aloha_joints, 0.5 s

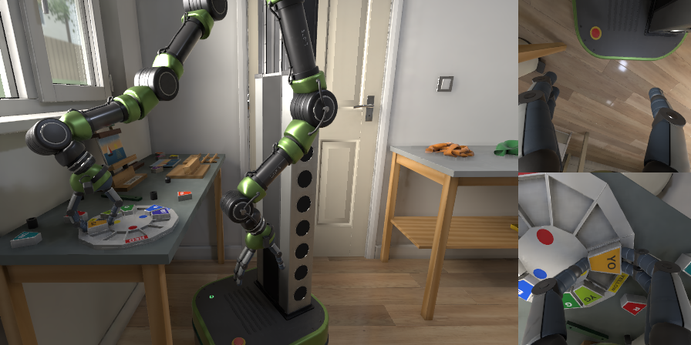R joints -30 36 39 19 -109 30, 510 68 773, 2 0 -100, 100 1 2, 42, tips 0 -29 145, 12 30 146, -12 30 146. L joints -3 -27 77 0 -90 0, 111 219 578, 0 0 -100, -100 5 0, 126, tips 0 75 145, 12 -74 147, -12 -74 147. Torso joints 661. Base. Camera 477 864 1089, -47 -84 -26, -87 49 -1
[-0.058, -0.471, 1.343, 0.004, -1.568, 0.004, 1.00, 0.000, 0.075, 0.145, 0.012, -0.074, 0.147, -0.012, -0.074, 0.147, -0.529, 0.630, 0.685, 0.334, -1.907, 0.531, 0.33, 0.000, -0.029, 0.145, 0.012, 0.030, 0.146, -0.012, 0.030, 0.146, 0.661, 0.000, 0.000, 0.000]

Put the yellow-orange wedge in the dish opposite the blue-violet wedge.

[-0.058, -0.471, 1.343, 0.004, -1.568, 0.003, 1.00, 0.000, 0.075, 0.145, 0.012, -0.074, 0.147, -0.012, -0.074, 0.147, -0.528, 0.636, 0.663, 0.333, -1.891, 0.524, 0.22, 0.000, -0.026, 0.145, 0.012, 0.027, 0.146, -0.012, 0.027, 0.146, 0.660, 0.000, 0.000, 0.000]
